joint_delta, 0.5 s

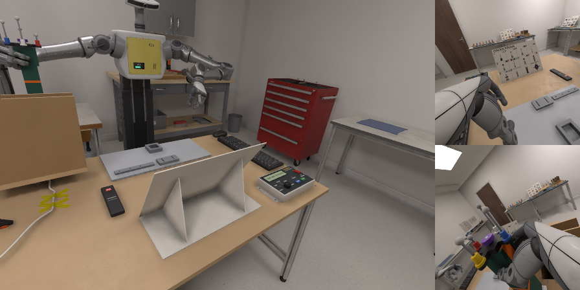R joints 4 75 28 79 132 -80 19, 519 -579 453, 1 93 -38, 100 -1 0, 38, tips 14 23 134, 25 77 135, 7 77 135, -11 46 60. L joints 54 55 -68 128 32 -64 99, 596 79 245, 0 -40 -91, -100 0 0, 20, tips 15 -25 122, 17 -76 124, 7 -47 80, -11 -43 71. Torso joints 720. Base. Camera 1585 -525 557, -70 58 -42, 60 80 10

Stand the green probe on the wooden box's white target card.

R503496496497497500496485t502544483i498478493m499479492r500500500 L500500500500500500500501t500501500i500499499m500500499r500500500 B500500500
